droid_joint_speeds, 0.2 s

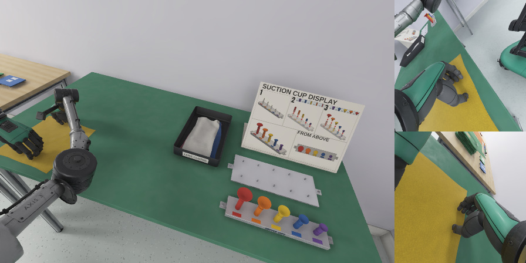R joints 89 24 -65 59 84 -62 -38, 705 -84 15, 14 -5 -99, 46 89 1, 40, tips 15 19 124, 21 74 125, 4 74 125, -12 75 121, -28 77 109. L joints 100 25 -88 78 118 -70 -62, 527 -18 16, 1 0 -100, 33 94 0, 40, tips 15 -19 124, 21 -74 125, 4 -75 125, -13 -75 121, -28 -77 109. Torso joints 163. Base. Camera 40 -578 619, 74 -10 -67, -3 -99 11

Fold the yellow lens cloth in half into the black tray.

[-0.02, -0.04, 0.00, -0.07, 0.00, 0.03, -0.05, 0.58, 0.000, 0.000, 0.000, 0.000, 0.000, 0.000, 0.000, 0.000, 0.000, 0.000, 0.000, 0.000, 0.000, 0.000, 0.000, -0.05, -0.02, -0.01, -0.04, -0.02, 0.01, -0.04, 0.58, 0.000, 0.000, 0.000, 0.000, 0.000, 0.000, 0.000, 0.000, 0.000, 0.000, 0.000, 0.000, 0.000, 0.000, 0.000, 0.000, 0.000, 0.000, 0.00]
